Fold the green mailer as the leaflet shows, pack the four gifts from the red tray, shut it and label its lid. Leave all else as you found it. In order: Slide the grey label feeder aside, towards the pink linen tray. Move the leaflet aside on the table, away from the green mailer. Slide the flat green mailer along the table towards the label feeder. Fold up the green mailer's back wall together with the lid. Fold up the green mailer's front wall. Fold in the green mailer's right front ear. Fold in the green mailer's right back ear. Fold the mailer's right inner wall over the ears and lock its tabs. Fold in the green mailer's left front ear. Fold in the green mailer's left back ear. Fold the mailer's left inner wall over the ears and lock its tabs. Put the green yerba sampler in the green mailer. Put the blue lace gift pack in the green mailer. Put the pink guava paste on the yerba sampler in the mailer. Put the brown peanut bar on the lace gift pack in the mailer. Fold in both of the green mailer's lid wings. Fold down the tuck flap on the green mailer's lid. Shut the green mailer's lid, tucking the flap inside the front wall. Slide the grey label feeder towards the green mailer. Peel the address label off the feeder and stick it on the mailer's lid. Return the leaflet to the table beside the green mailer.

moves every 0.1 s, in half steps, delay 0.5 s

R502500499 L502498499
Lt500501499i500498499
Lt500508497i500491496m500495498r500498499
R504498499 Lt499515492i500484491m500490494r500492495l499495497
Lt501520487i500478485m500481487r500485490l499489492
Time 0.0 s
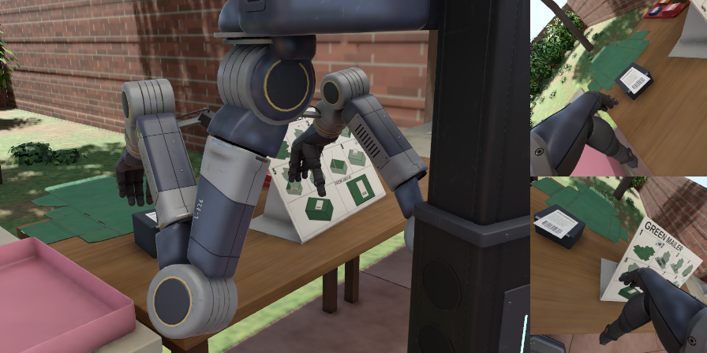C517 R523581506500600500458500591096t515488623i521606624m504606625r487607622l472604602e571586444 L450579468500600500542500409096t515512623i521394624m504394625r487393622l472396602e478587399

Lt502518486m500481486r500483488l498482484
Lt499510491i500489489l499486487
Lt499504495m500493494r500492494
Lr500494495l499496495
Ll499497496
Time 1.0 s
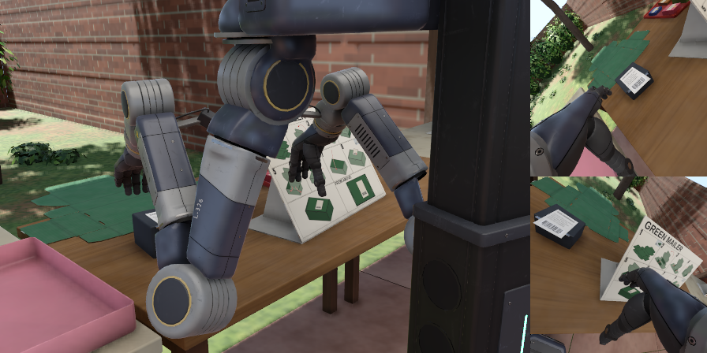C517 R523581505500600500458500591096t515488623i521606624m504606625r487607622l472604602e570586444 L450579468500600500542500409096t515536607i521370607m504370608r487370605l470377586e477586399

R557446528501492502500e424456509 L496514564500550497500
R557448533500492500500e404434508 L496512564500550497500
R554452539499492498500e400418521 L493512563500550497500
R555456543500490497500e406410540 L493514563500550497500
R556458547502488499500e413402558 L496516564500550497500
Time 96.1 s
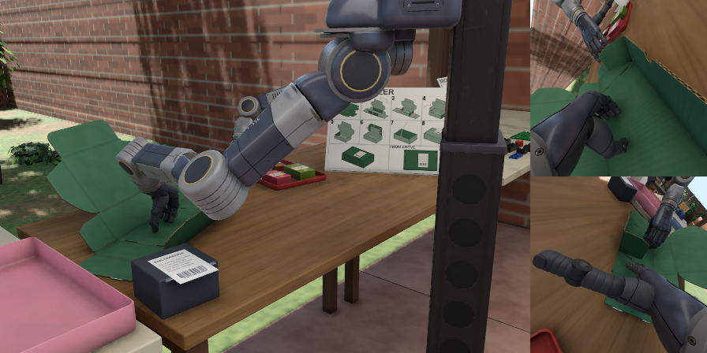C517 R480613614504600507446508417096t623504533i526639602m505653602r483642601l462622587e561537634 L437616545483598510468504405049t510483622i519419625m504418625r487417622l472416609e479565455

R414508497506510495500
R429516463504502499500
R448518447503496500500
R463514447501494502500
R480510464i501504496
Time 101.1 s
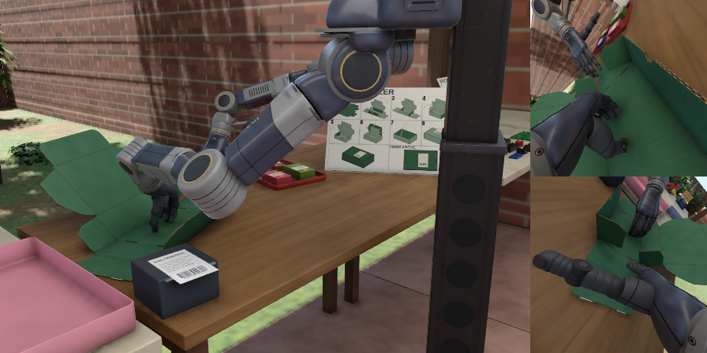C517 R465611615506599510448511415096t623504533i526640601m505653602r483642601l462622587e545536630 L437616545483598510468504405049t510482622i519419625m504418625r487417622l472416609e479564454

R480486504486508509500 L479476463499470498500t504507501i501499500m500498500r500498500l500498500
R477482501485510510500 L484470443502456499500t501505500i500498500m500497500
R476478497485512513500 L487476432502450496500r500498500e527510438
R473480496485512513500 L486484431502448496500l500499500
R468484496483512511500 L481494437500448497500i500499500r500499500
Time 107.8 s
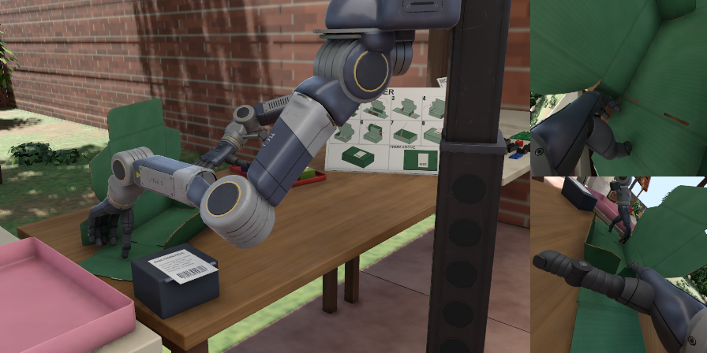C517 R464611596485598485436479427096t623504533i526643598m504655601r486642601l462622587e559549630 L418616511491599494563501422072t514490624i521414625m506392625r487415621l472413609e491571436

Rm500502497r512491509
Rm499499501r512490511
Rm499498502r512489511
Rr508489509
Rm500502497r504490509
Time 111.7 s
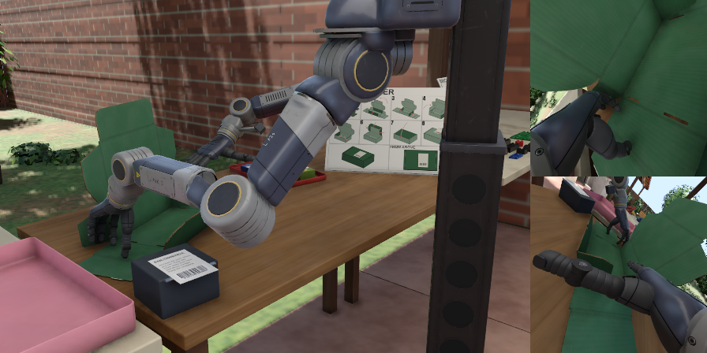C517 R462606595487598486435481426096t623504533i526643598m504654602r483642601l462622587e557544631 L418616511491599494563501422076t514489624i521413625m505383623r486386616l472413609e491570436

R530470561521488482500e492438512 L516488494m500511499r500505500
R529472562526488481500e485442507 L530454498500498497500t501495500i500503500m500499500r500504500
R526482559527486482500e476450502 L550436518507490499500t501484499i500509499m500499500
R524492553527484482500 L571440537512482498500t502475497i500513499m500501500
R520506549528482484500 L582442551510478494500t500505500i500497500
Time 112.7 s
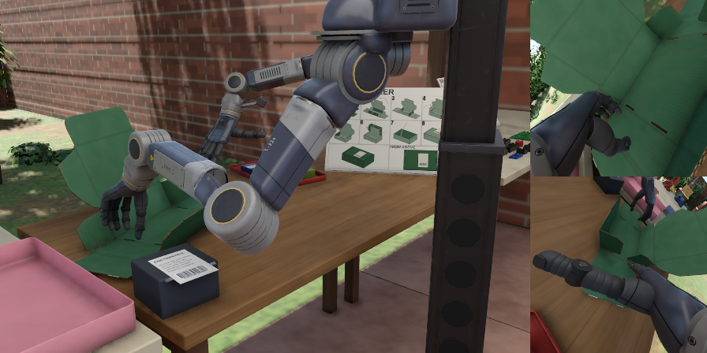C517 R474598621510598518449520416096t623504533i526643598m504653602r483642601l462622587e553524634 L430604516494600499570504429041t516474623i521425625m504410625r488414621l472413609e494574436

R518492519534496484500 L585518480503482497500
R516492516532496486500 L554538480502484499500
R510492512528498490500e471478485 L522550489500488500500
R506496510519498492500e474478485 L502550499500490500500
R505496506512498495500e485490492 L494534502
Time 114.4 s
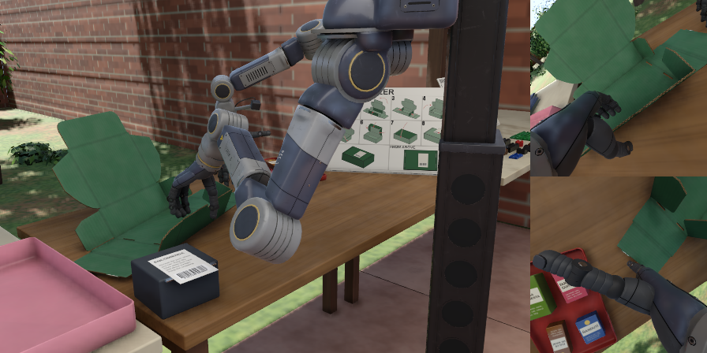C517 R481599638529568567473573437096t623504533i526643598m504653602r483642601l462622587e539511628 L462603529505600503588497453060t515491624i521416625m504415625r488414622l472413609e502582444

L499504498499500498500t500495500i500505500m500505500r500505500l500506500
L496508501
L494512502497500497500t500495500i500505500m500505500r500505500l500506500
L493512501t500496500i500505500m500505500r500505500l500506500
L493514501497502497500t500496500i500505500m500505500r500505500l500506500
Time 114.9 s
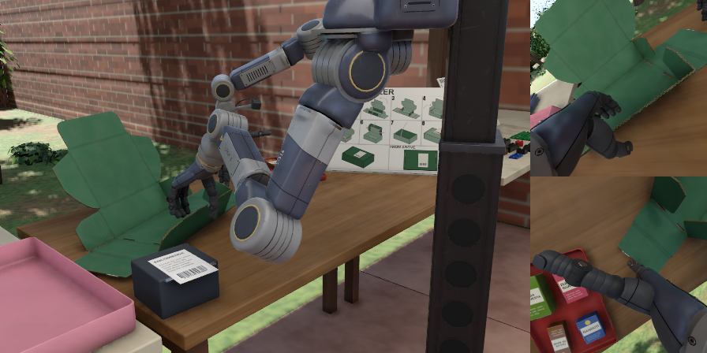C517 R481598637529568567473573437096t623504533i526643598m504653602r483642601l462622587e539511628 L462603528505600503588497453060t515491624i521416625m504415625r488414621l472413609e502582444

L493514501499502496500t500496500i500505500m500505500r500505500l500506500
L491516502499500496500t500496500i500505500m500505500r500505500l500506500
L491516502499500496500t500496500i500505500m500505500r500505500l500506500
L491514502497502497500t500496500i500506500m500505500r500505500l500505500
L493512501497502497500t500496500i500506500m500505500r500505500l500505500
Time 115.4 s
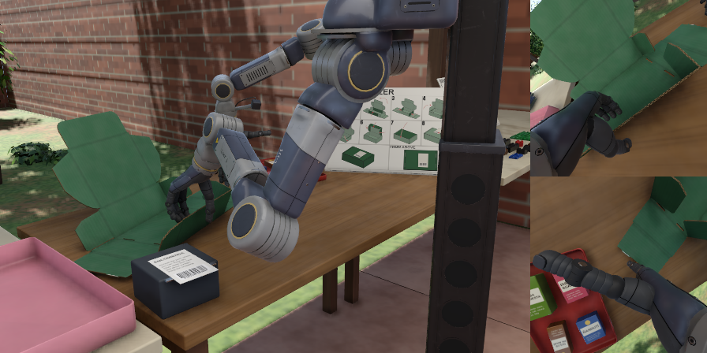C517 R481598637529568567473573437096t623504533i526643598m504653602r483642601l462622587e539511628 L460606529508600501588493453046t515484624i521423626m504423625r488422622l472423609e500581445

L493512501497502497500t500495500i500506500m500505500r500505500l500505500
L494510500499500496500t500495500i500506500m500505500r500505500l500505500
L496508501500500497500t500495500i500506500m500505500r500505500l500505500
L498508501499500498500t500495500i500506500m500505500r500505500l500505500
L498510501499500498500t499495500i500506500m500505500r500505500l500505500
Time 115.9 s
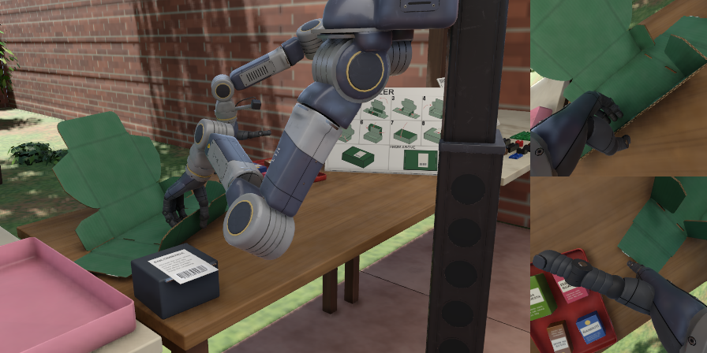C517 R481598637529568567473573437096t623504533i526643598m504653602r483642601l462622587e539511628 L457610530512599499587489452034t515479624i521430626m504430625r488429622l472430609e499581446

L497510500499500496500t499495500i500506500m500505500r500505500l500505500
L499510498498502494500t499500500i500501500m500505500r500505500l500505500
L499514498496502495500t500501500m500505500r500505500l500505500
L500518497496500495500m500505500r500505500l500505500e490494503
L502516499496500493500t501488497i500508498m500502499r500506500l500503500
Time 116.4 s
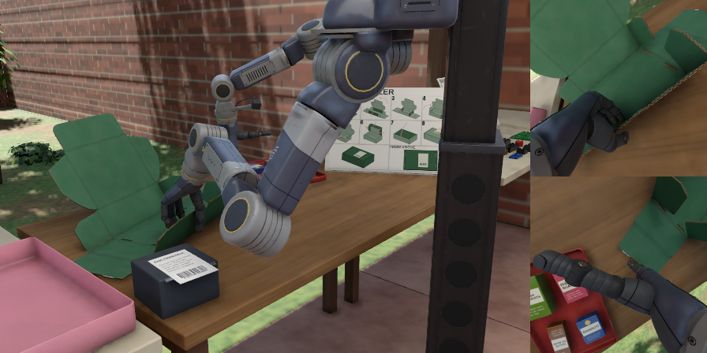C517 R481598637529568567473573437096t623504533i526643598m504653602r483642601l462622587e539511628 L456614530515599498587486452018t515472625i521440626m504438625r488437622l472439609e497580447

L502516499496500493500t502478493i500512496m500502498
L503520497496500493500t503472490i499515495m500504497
Lt502482493i499512495m500504497
L509516495i499510496m500503499r500501500
Lt502483493i500511496m500503499r500502500l500501500
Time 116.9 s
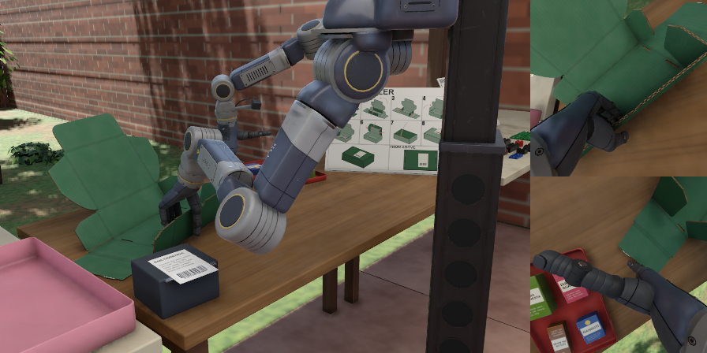C517 R481598637529568567473573437096t623504533i526643598m504653602r483642601l462622587e539511628 L455616531519598496586481452012t515471624i521443625m504444625r488445622l472446609e495578448

Lt502482493
Lt502481492i499512495r500502500l500502500
hold
R502498499498502501500 Lt501485495i499509497
R502492496490506506500 L508510494t501495499i501503499m500501500r500500499l500499500
R504488492481510511500 L508506494t501501500i501499500m500499500r500499500l500498500
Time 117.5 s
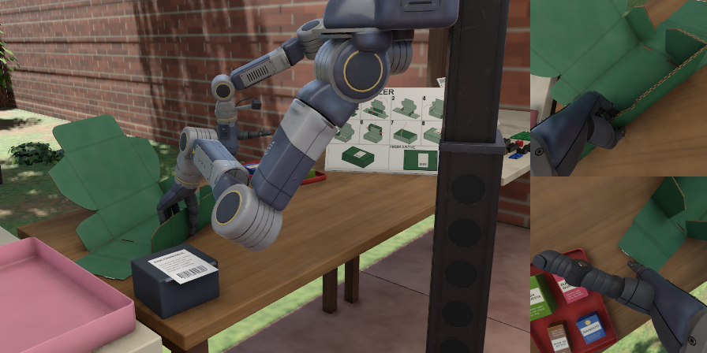C517 R481598637529568567473573437096t623504533i526643598m504653602r483642601l462622587e539511628 L454616531521598495585479452000t516461622i521448624m504448623r488449622l472447609e494578449

R502484487473514515500 L509506495t501502500i501498500m500498500r500497500l500496500
R503484485467518517500 L507504496t500503500i501496500m500496500r500496500l500496500
R500486482466518518500e543516516 L506496495501500504500t500504500i501495500m500495500r500495500l500495500
R498490479467516520500 L506488495505502512500t499515501i500482501m500487501r501485500l501487500
R491492474467516520500 L505480496508502512500t499523501i501473500m500478502r500475500l500481501
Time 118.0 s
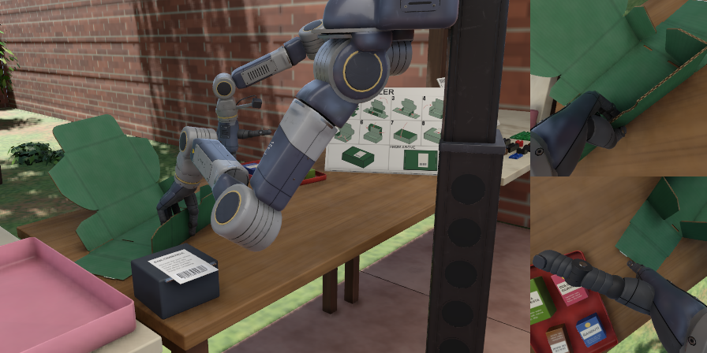C517 R482597637528575560467567433096t623504533i526643598m504653602r483642601l462622587e543511630 L454616531521598495585479452000t516462623i521447624m504447623r487449622l472448609e494578449

R486496468466516521500 L503476495506500510500t500523501i499474501m500475502l499475501
R476506463467514523500 L503476495505500509500i499485500m500482501r500487500l499483500
R467512457468512524500e511552501 L502470496504502507500t500507500r500490500l501490499
R454516455468510524500e500556494 L506446495504506507500i500499500l501494499
R444516453469510526500e491564489 L508424494505508509500
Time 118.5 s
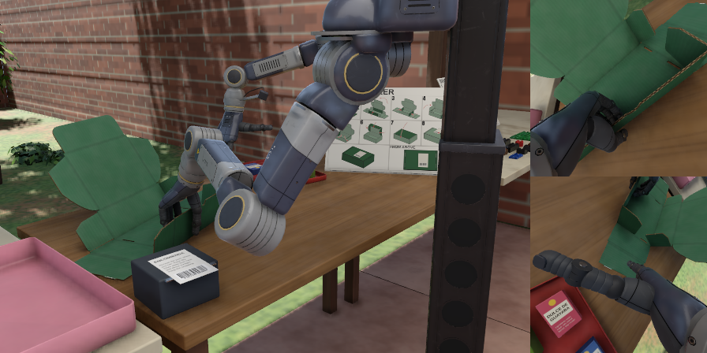C517 R481595631521592533448540424096t623504533i526643598m504653602r483642601l462622587e553515634 L455615530516599496586484451020t515472624i522436625m504438624r488438622l473437609e495579447

R439518452474510525500e480560486 L497420500505512506500
R438516458480508520500e470554480 L478426508503516503500
R449512470486504514500e469542482 L463452515500514500500
R462508480492502509500 L456480519499510498500
R481502490497500505500 L471494512
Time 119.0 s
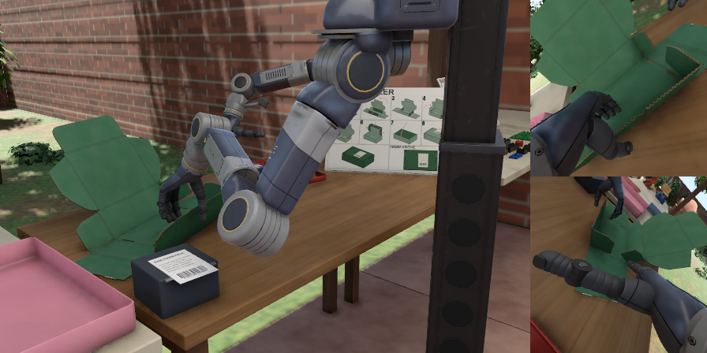C517 R468599618499600498434498425096t623504533i526643598m504653602r483642601l462622587e558532635 L456601530507600501585494448061t515491624i521415625m504416625r487415622l473413609e496578445

R496498495 L490498503502502499500
R502498496
hold
L502500499
hold
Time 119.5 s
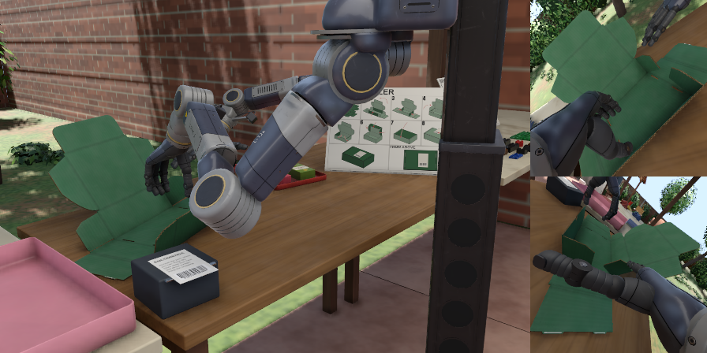C517 R455602611488598486432481429096t623504533i526643598m504653602r483642601l462622587e552541631 L447591533507600501579495439061t515491624i521415625m504416625r487415622l473412609e485570447

L498500494
R500500494 L484510472501504507500e513502476
R498500488 L465522449502508514500e529512454
R496502485 L443538436501514517500e537514451
R494502484 L423548434500518516500
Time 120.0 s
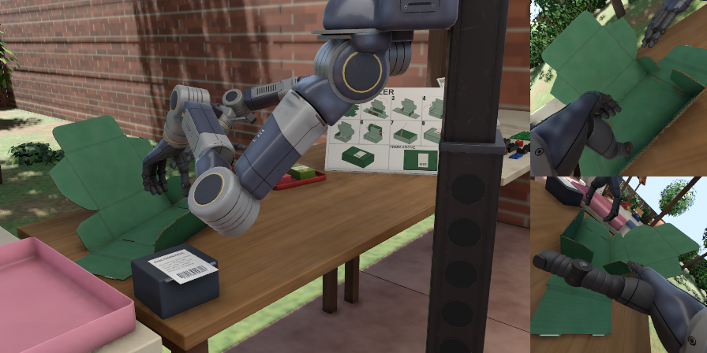C517 R455602610487598486432481429096t623504533i526643598m504653602r483642601l462622587e552541631 L447591533507600501579495439061t515491624i521415625m504416625r487415622l473412609e485570447

R494502487 L414554447496522511500
R494502487 L414554460491524508500
R494504487 L423552465490522506500
R496502485 L439552468488518505500
R497502484 L468546480493510504500
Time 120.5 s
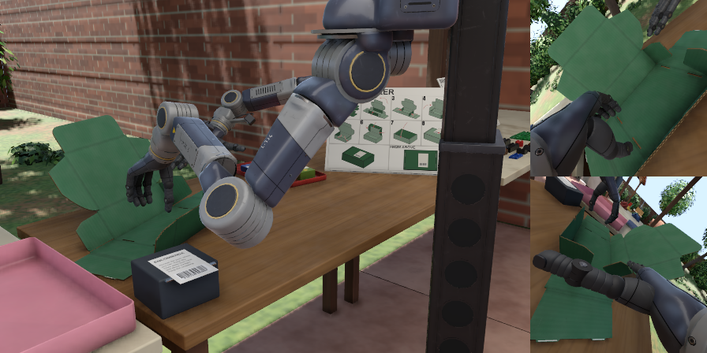C517 R454602608487598486432481429096t623504533i526643598m504653602r483642601l462622587e551541630 L434598521496600501572504431061t515491624i521415625m504416625r487415622l473412609e492572437

R497502487 L492538494
R498502488500502500500 L502532499
R498500491 L502524499e500502503
L503522497
L503522497
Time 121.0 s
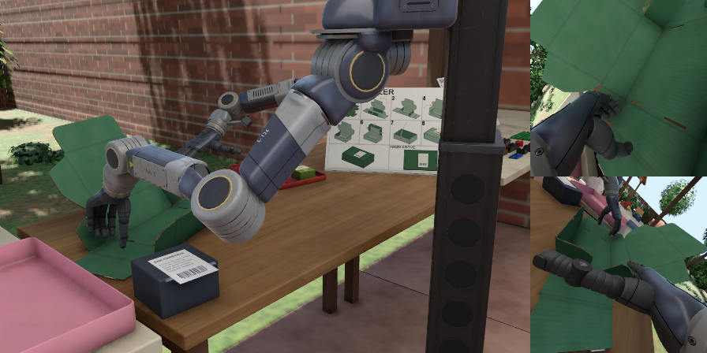C517 R452603605487598486432481429096t623504533i526643598m504653602r483642601l462622587e549542629 L415613512492599494559500419061t515491624i521415625m504416625r487415622l473412609e488568437

hold
Lt501499501i500498501
Lt501498501
Li500497501
hold
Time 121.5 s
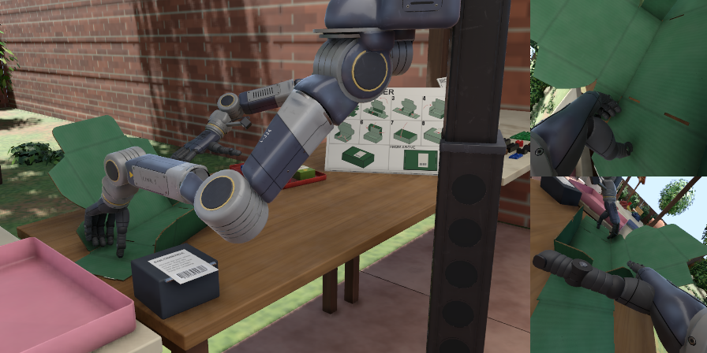C517 R452604603487598486432481429096t623504533i526643598m504653602r483642601l462622587e549543629 L415616512491599495559501420061t514492624i521417625m504416625r487415622l473412609e488569438

Lt502497500i501496500
R497500500
R496500498 Li501495500
hold
Lt502497501
Li500495501
hold
R502506499
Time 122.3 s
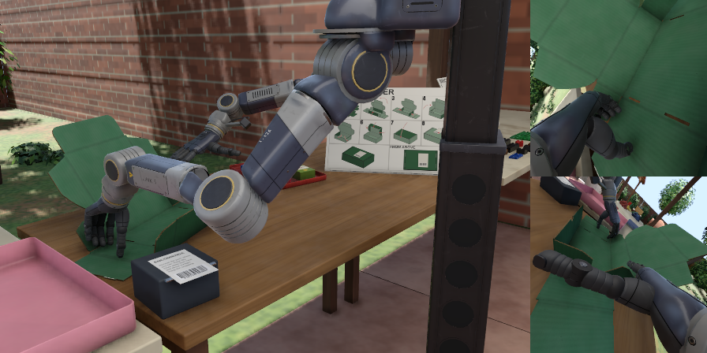C517 R451604603487598486432481429096t623504533i526643598m504653602r483642601l462622587e548543629 L415616512491599495559501419061t515492624i521417625m504416625r487415622l473412609e488569438

R506516495 Lt502497500i500494500
R516520491 Lt501499500i500497500
R524516488e524504506 Lt501495500i500501500m500501500
R530510485e529500510 Lt501492500i500503500m500502500
R531510484i501501498e531502508 Lt501493500i500502500m500501500
R531510484500500500500i501503496r500499500e529506507 Lt501494500
R528512484i501501498r501498501e527506504 Lt501495500i500501500
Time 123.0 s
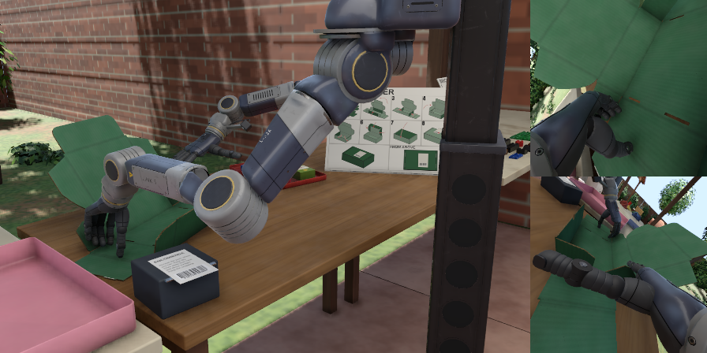C517 R453606602487598486432481429096t623504533i526643598m504653602r483642601l462622587e550544629 L415616512491599495559501419060t515492625i521417626m504416625r487415622l473412609e488569438

R523514483i500501498m500499501r502498501e520506502 Lt501496500i501500500m500499500
R520516483i499500500m500498502r503497503e514506501 Lt501497500
R515516487i500501498m500498503r504496505e508506501 Li500499500
Rm499497503e500502500 Lt501498500
R500508497i500502498m498497504r504496505
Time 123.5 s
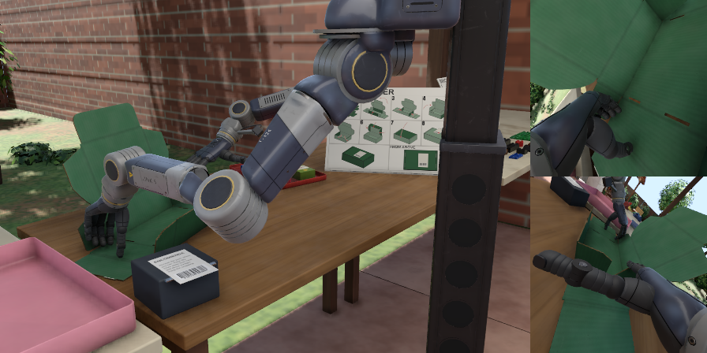C517 R461609598486598486432481430096t623504533i527643597m504654601r482642600l462622587e558545631 L415616512491599495559501419060t514492625i521417625m504417625r487415622l473412609e488569438

Rm496496504r503495506
Rm495497503r502493507 Lm500499500
Ri500500499m493497503r500492508
Rm493497502r499494505
Rm495498501r497496503
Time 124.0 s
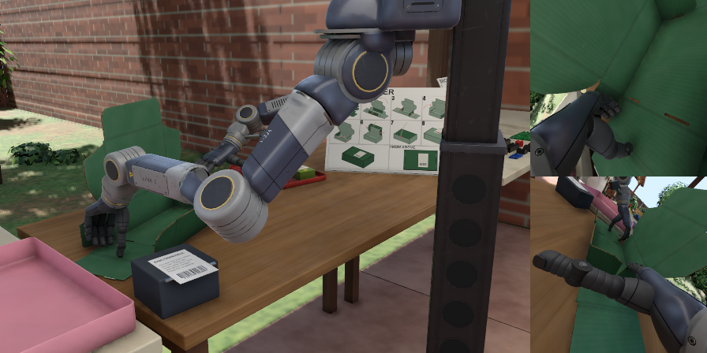C517 R465611596485598486432479430096t623504533i526641600m506653602r484643599l462622587e561547631 L415616512491599495559501420060t514492624i521417625m504417625r487415622l473412609e488569438

Ri501503497m498499501r497498501 Lt501499500m500485500r500487499
Rm501500500r497497502 Lr500485499
Rm505500500r498496504 Lm500485500r499485498
Ri500501499m508499502r500494506 Lm501485498r498486497
Rm510496505r501493508 Lm501485498r498486496
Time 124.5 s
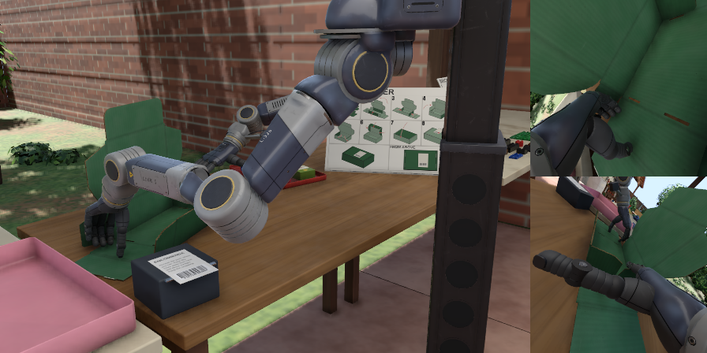C517 R465611596484598485432479430096t623504533i526640601m501652602r483642601l462622587e561548631 L415616512491599495559501419061t514492624i521417625m504416625r487415622l473412609e488569438

Rm507495506r502493508 Lm502485497r498486495
Rm502496505r503492508 Lm502485496r499486494
Rm494498503r502490509 Lm501485495r499486493
Rm488500500r501493507 Lm500485495r499487493
Rm488504494r498493506 Lm498486494r499487492
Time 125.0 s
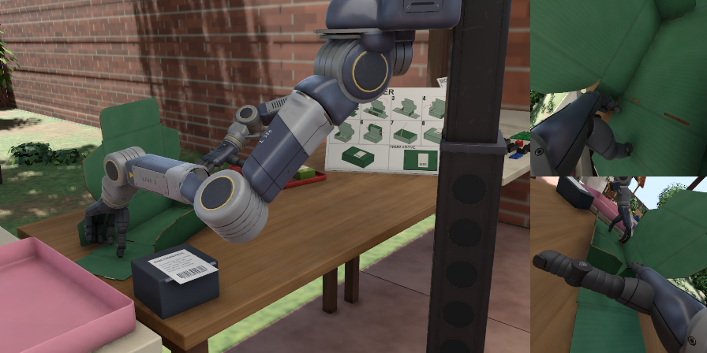C517 R465611596485598485432479430096t623504533i527643599m508653602r482644599l462622587e561547631 L415616512491599495559501419072t514492624i521417625m504394625r486392619l473412609e488569438

Rm488504494r497494505
Rm488504494r497497502
Rm492504494
Rm499504494
Rm508505494r500495505
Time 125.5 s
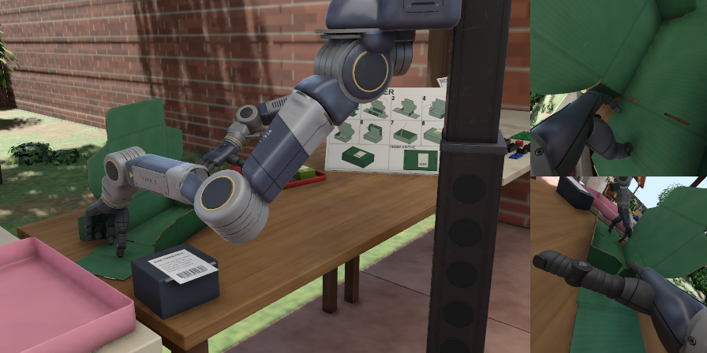C517 R465611595484598485433478429096t623504533i526643598m506652604r483641602l462622587e561547631 L415616512491599495559501420081t514492624i521416625m505376620r484371609l473412609e488569438

Rm511503495r501493507
Rm512504495r502492509
Rm504500500r503492508
Rm499499501r502491509
Rm496498502r501491509
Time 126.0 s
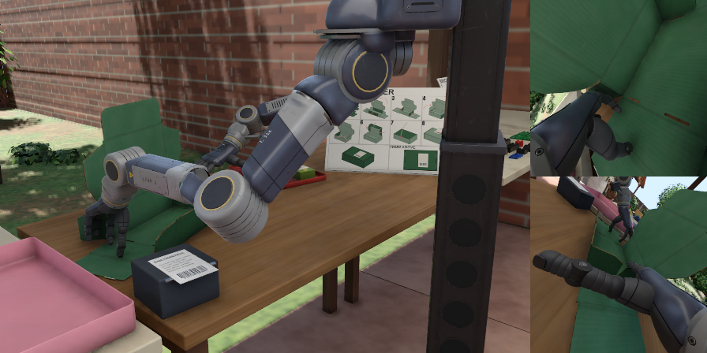C517 R465611596485598485432479429096t623504533i526643598m498657598r482643599l462622587e561547631 L415616512491599495559502420082t514492624i521417625m503372618r484366606l473412609e488569438

Rr499490509
Rm499502497r497492507
Rm499504494r495495505
Rr493495504
Rr492495503
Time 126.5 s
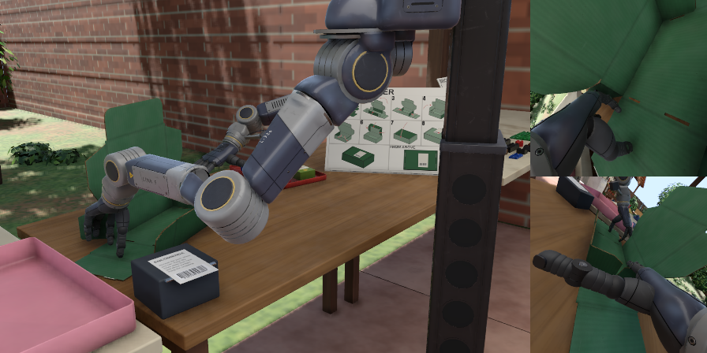C517 R465611596485598485432479430096t623504533i526643598m506656599r485643600l462622587e561547631 L415616512490599495559502420082t514491624i521417625m503371617r484366606l473412609e488569438

Rm500504494r493497502
Rm500503496r497495504 Lm502487491r499495497
Rm500502498r502492508 Lm503487491
Rm501500500r507490510 Lm504487491r499495497
Rm500498503r511492509 Lm504487490r500496496
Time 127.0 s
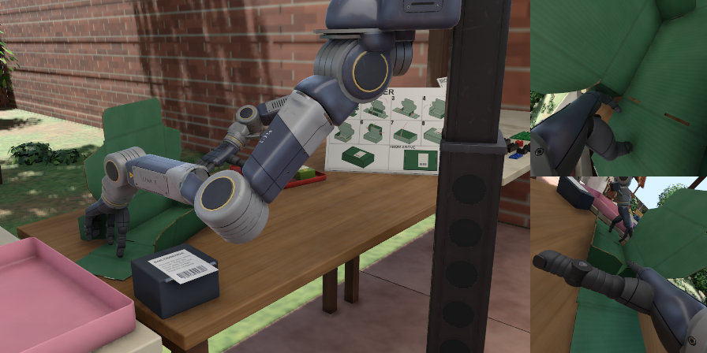C517 R465611595485598485433479429096t623504533i526643598m504656599r480643599l462622587e561547631 L415616512490599495559502420083t514491624i521417625m503371617r484366606l473412609e488569438

Rm500497504r511492508 Lm502491493r500495496
Rr508492508 Lm500495496r500496496
Rr502491508
Rr497491509
Rm500501498r491491508 Lm501493493r500499499
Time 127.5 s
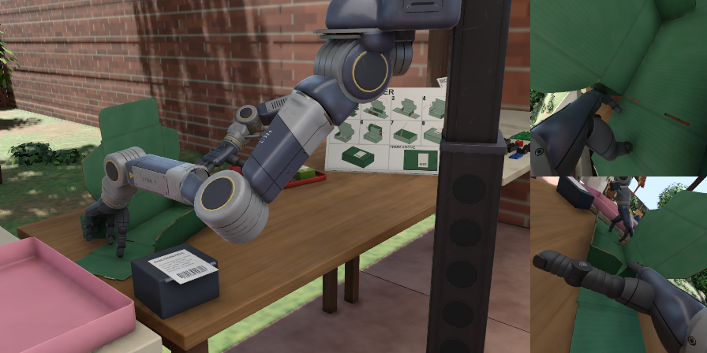C517 R465611596485598485432479429096t623504533i526643598m505657598r484643600l462622587e561547631 L415616512490599495559502420089t514491624i521417625m506358609r483360602l473412609e488569438

Rm500500499r490492507 Lm501491490
Rm500498501r490495504 Lm502489488
Rr497503497 Lm503492490
Rm500499502r503506494 Lm504495495
Rm500498503r505505495 Lm504499501
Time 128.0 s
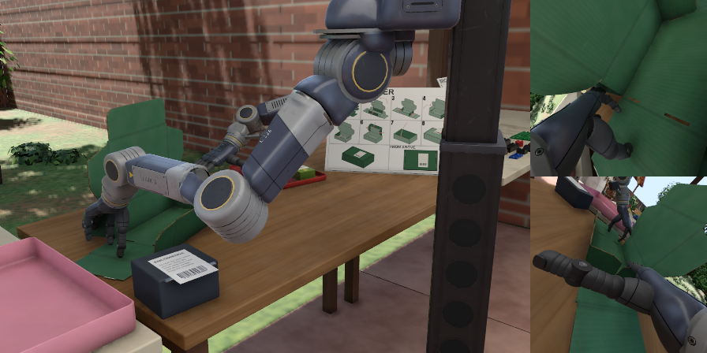C517 R465611596485598485432479430096t623504533i526643598m504655601r488642601l462622587e561547631 L415616512491599495559501420092t514493624i521417625m505354605r483356598l473412609e488569438

Rm500496506r508507493
Rm499495506r510508491
Rm497494507r510509491
Rm494493507r510509490 Lm497504503
Rm491494506r510508491 Lm495503503
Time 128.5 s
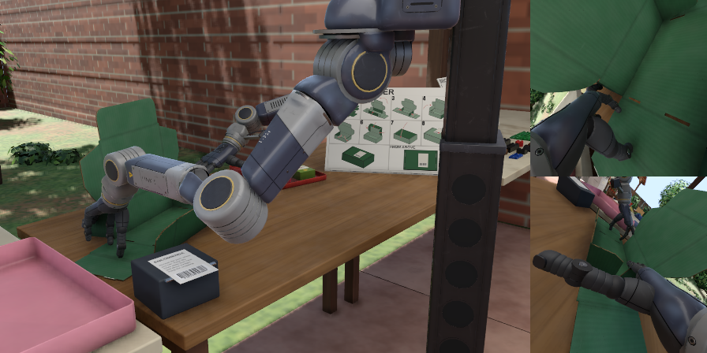C517 R465612596487598486432481429096t623504533i526643598m505655600r480638604l462622587e560547631 L415616512491599495560501420096t514493624i521417625m507343594r482355597l473412609e488569438

Rm488495505r509510487 Lm494504503
Rm488494506 Lm497504503
Rm488493506 Lm501503502
Rm489492508r508508491 Lm507501500
Rm491490510r507505494
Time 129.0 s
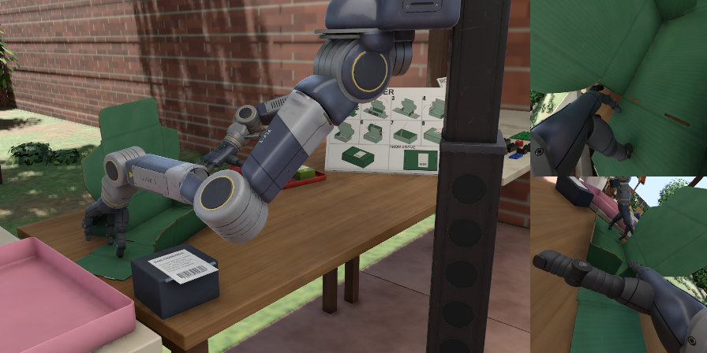C517 R465612596486598486431481430096t623504533i526643598m507654601r483640603l462622587e561547631 L415616513491599495559501420096t514493624i521417625m505347599r482355597l473412609e488569438

Rm493488512r505503497
Rm495488512r503502498
Rm497489512r502501500
Rm499490510r501501500
Rm500491509r499502499
